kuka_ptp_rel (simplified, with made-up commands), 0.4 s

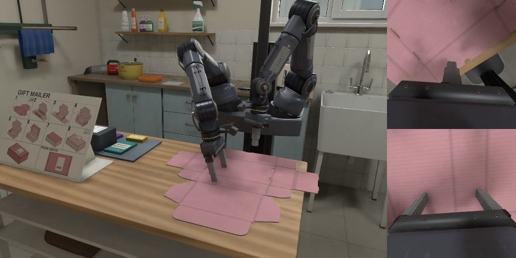R joints -5 68 12 67 -22 48 -66, 583 -10 17, 0 26 -97, 100 2 0, 109. L joints -28 40 -7 120 -41 27 16, 392 75 71, 14 0 -99, -67 -73 -9, 0. Torso joints 579. Base. Camera 1515 272 498, -88 -36 -32, -39 92 1

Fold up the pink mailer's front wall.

R: GRIP(109.9)
L: PTP_REL {A1 1.71, A2 2.22, A3 2.07, A4 3.25, A5 1.90, A6 -0.69, A7 -1.15}
